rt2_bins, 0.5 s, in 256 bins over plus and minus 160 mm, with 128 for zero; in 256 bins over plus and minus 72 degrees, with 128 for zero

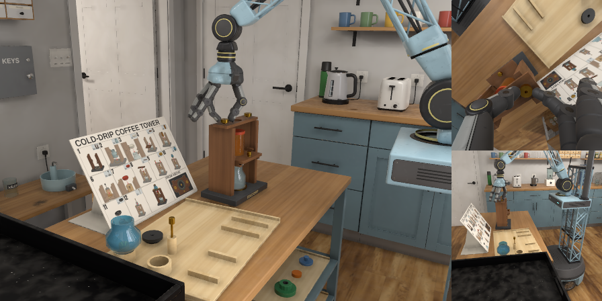R 704 89 1100, 1 2 -100, 73 69 2, 22, tips 0 -25 176, 30 108 170, 0 21 178, -30 106 171. Camera 105 1268 1358, 43 -86 -28, -89 -45 1

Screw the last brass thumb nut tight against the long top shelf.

0 128 128 128 128 128 41 243 128 128 128 128 128 128 128 128 128 128 128 128
